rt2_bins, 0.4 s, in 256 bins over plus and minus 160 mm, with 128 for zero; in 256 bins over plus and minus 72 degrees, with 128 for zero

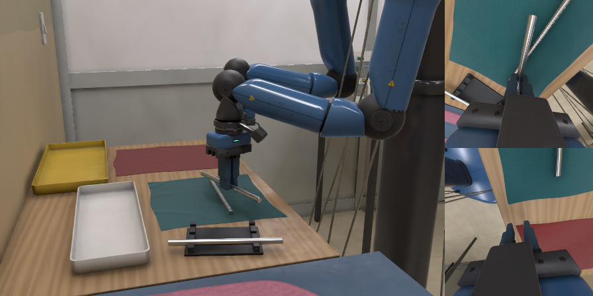R 299 -222 66, 0 0 -100, 100 -2 0, 22. L 396 35 65, 1 -1 -100, -93 -36 -1, 11. Base. Camera 658 983 434, -24 -93 -28, -97 26 -1

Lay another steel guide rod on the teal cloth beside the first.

0 128 128 128 128 128 128 194 112 81 106 129 129 94 255 128 128 128
